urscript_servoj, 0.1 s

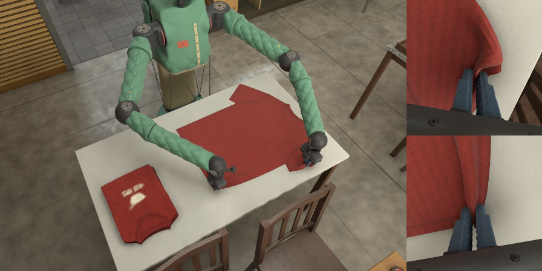R joints 88 34 -98 71 -89 80 -55, 965 -250 14, 0 0 -100, 100 3 0, 7. L joints 86 22 -95 45 92 -82 -65, 1066 245 15, 0 0 -100, 100 3 0, 7. Torso joints 566. Base. Camera 1572 -616 1430, -53 26 -81, 46 89 -1
servoj([1.5354, 0.5979, -1.7126, 1.2422, -1.5515, 1.3970, -0.9522]) # right
rq_move(239) # right
servoj([1.5038, 0.3785, -1.6658, 0.7875, 1.6040, -1.4288, -1.1339]) # left
rq_move(238) # left
set_torso([0.566])
set_base([0.000, 0.000, 0.0000])

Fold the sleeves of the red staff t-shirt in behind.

servoj([1.5334, 0.6032, -1.7137, 1.2541, -1.5531, 1.3947, -0.9453]) # right
rq_move(236) # right
servoj([1.5021, 0.3891, -1.6662, 0.8110, 1.6011, -1.4270, -1.1208]) # left
rq_move(250) # left
set_base([0.000, 0.000, 0.0001])
